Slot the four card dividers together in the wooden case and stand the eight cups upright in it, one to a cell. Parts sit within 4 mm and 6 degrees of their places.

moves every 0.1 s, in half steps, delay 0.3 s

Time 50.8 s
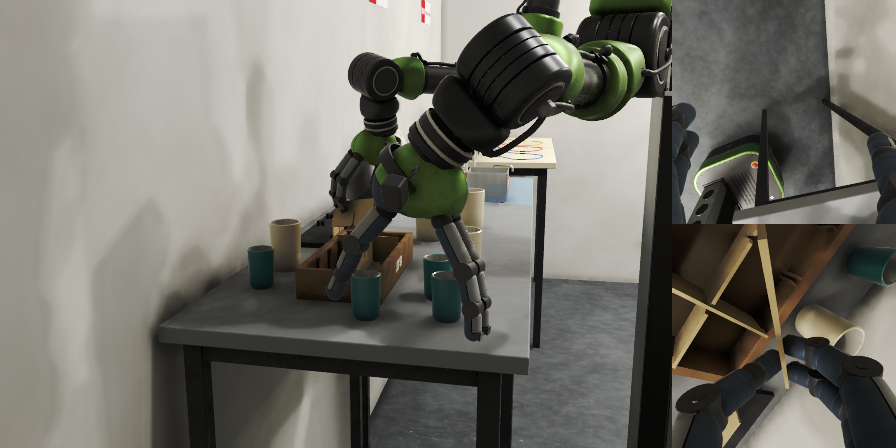C512 R502559564451587499426458447000t500491645i512506647m488507646e591499598 L514554411487599496413490548126t500575645i512426647m488426647e588497474

R499504455544444502500
R502502470530460502500
R502500483519476502500
hold
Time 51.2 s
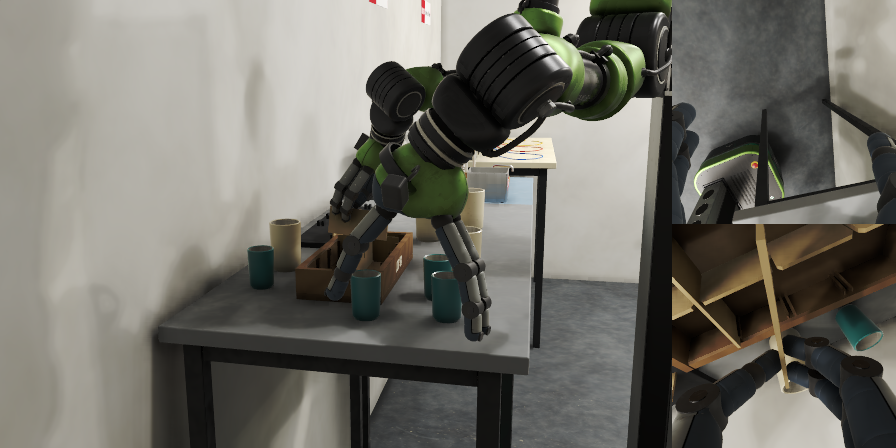C512 R501560555448585505454477414000t500491645i512506647m488507646e589498590 L514554411487599496413490548126t500575645i512426647m488426647e588497474

R502500499
hold
hold
hold
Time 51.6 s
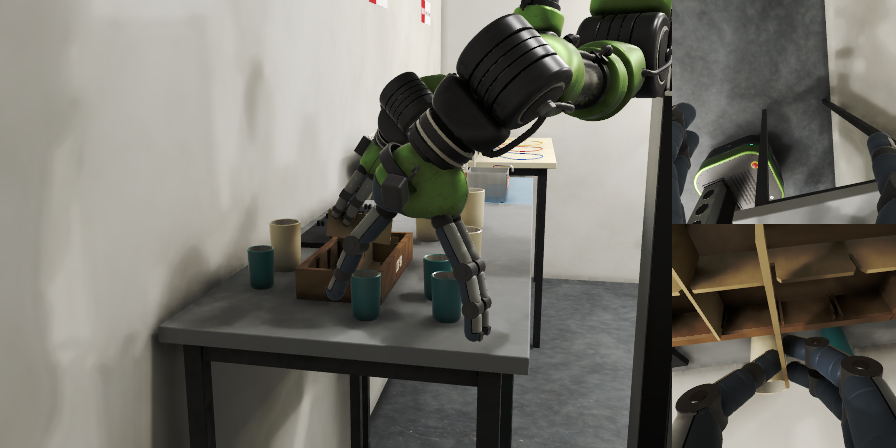C512 R501561550446584508476494403000t500491645i512506647m488507646e589497587 L514554411487599496413490548126t500575645i512426647m488426647e588497474

R503500501498502501500
R503502501496506500500
R504504500495508498500
R503508501
R504512503
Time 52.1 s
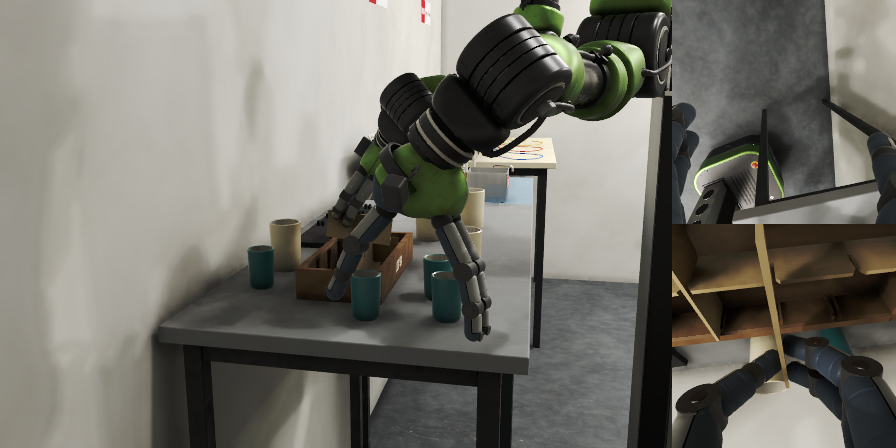C512 R501561550446584508476493403000t500491645i512506647m488507646e589497587 L514554411487599496413490548126t500575645i512426647m488426647e588497474

R504512503
R504512503
R501512502498500496500
R499512503497500495500
